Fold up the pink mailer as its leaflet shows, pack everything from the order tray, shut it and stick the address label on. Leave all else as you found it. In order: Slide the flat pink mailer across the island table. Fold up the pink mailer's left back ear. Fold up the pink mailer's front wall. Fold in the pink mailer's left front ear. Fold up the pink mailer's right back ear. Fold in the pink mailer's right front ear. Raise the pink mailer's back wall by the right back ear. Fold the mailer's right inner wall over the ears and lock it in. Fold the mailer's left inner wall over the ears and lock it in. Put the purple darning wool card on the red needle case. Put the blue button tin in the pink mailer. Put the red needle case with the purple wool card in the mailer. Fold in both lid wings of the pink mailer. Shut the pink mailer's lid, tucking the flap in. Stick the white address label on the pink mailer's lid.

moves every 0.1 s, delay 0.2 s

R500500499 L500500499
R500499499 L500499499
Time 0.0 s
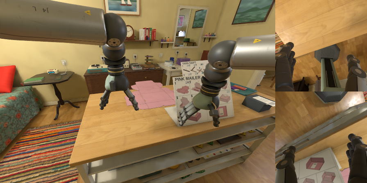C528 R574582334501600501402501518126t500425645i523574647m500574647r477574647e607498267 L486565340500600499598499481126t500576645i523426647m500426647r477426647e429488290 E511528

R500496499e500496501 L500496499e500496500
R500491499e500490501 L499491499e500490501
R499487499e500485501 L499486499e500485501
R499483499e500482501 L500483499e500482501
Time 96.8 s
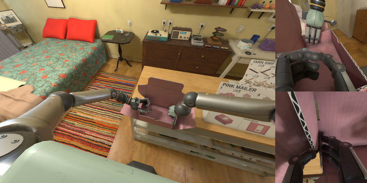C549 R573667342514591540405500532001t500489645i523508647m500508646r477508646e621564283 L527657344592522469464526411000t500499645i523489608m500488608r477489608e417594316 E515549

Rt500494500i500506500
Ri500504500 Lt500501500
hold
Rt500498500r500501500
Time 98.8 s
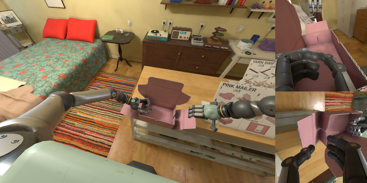C549 R590637323455583534416448514029t500475645i523523647m500523646r477523646e650553233 L527657344592522469464527411000t500500645i523489608m500488608r477489608e417594316 E515549

R499501500
R507507496502499503500t500498500i500502500m500503500r500502500
R524520489507497511500
R539529482511495517500
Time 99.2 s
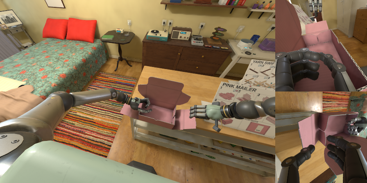C549 R591636322453582533417446514029t500475645i523523647m500523646r477523646e650553232 L527657344592522469464527411000t500500646i523489608m500488608r477489608e417594316 E515549

R544532480512495518500
R535532483511496516500t500498500i500502500m500502500r500502500
R517531491508497511500t500498500r500502500 Lt500500499
R500530497504498506500i500502500e497513514
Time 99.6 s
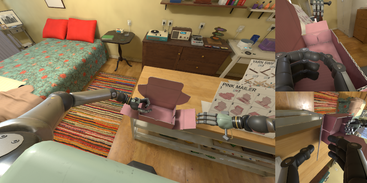C549 R605646316435565539430429501034t500473645i523525647m500525646r477525646e650557222 L527657344592523469464527411000t500500646i523489608m500488608r477489608e416594317 E515549

R487530503
R481520507499501500500t500497500i500503500m500503500r500503500 Lt500501500
R480499507495501500500
R480484507493501501500t500497500i500503500r500503500
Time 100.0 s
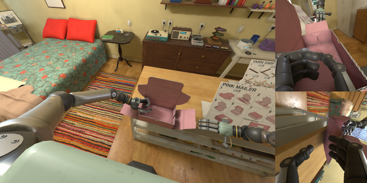C549 R606660315427554541438422493037t500472645i523527647m500527646r477527646e649565228 L527657344592522469464527411000t500499644i523489608m500488608r477489608e417594316 E515549

R479481507492500501500t500496500i500503500m500503500r500504500
R478485507491500501500r500503500 Lt500501501
R476487508491500501500t500495500i500504500m500505500r500504500
R475490509492500501500t500497500i500503500m500503500r500502500
